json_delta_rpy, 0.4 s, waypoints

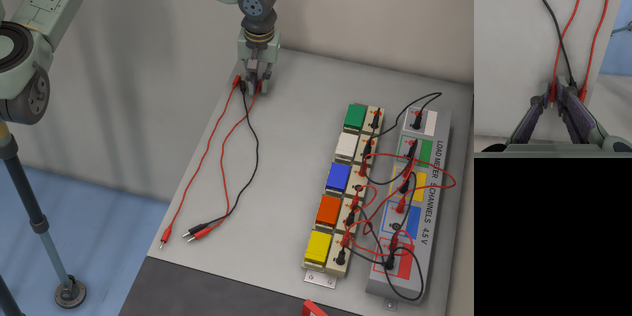R 689 224 25, 2 2 -100, -97 24 -1, 12. Base. Camera 621 -873 1084, 1 64 -77, 100 -2 -1

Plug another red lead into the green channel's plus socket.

{"arm": {"position": {"x": 2.7, "y": -17.6, "z": 55.5}, "rotation": {"roll": -26.5, "pitch": -5.7, "yaw": 7.1}, "grip": 0.08}, "base": {"forward": 0.1, "left": 0.0, "turn_left": 0.0}}
